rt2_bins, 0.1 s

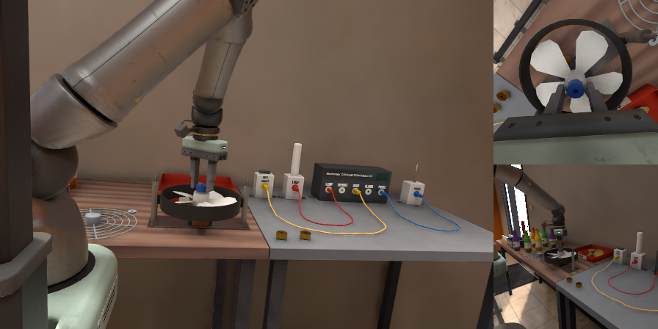R 405 -255 905, 0 0 -100, 62 79 0, 38. Base. Camera -460 -207 1130, 97 -18 -18, -17 -98 9

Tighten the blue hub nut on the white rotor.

0 128 128 128 128 128 132 168 128 128 128
